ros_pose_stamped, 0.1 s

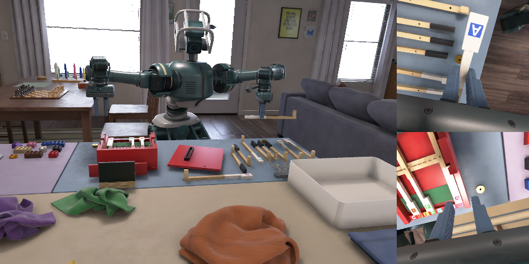R 217 -568 177, -1 0 -100, -43 -90 0, 28. L 449 164 147, 1 -1 -100, -90 44 -1, 12. Base. Camera 1507 -923 507, -79 53 -30, 54 84 4
right_pose: {position: {x: 0.2173, y: -0.5685, z: 0.1769}, orientation: {x: -0.975, y: 0.221, z: 0.003, w: 0.000}}
right_gripper: {position: 0.0283}
left_pose: {position: {x: 0.4486, y: 0.1637, z: 0.1474}, orientation: {x: -0.530, y: 0.848, z: -0.006, w: 0.004}}
left_gripper: {position: 0.0115}
base: {forward: 0.0000, left: 0.0000, turn_left: 0.000}

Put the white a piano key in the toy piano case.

right_pose: {position: {x: 0.2171, y: -0.5693, z: 0.1762}, orientation: {x: -0.975, y: 0.221, z: 0.003, w: 0.001}}
left_pose: {position: {x: 0.4485, y: 0.1631, z: 0.1478}, orientation: {x: -0.530, y: 0.848, z: -0.005, w: 0.005}}
left_gripper: {position: 0.0001}
base: {forward: 0.0109, left: -0.0229, turn_left: -0.076}
